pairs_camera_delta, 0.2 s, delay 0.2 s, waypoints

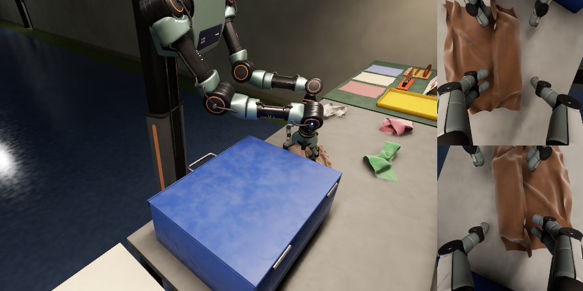R 322 40 1027, 7 59 81, 96 18 -21, 72, tips 0 -45 146, 12 44 147, -12 44 146. L 353 -21 1121, -22 96 15, -95 -25 20, 71, tips 0 44 146, 12 -43 147, -12 -44 146. Base. Camera 1458, 0 -84 -54

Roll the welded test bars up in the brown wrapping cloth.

R: position x=+2 y=+24 z=+15 rotation rx=+0.1 ry=-0.3 rz=-0.8 grip=+1 thumb thumb_x=+0 thumb_y=+0 thumb_z=+0 index index_x=+0 index_y=+0 index_z=+0 middle middle_x=+0 middle_y=+1 middle_z=+0 | L: position x=+2 y=+23 z=+12 rotation rx=-0.4 ry=-0.2 rz=-1.8 grip=+1 thumb thumb_x=+0 thumb_y=+0 thumb_z=+0 middle middle_x=+0 middle_y=+0 middle_z=+0 | base forward=+0 left=+0 turn_left=+0.0
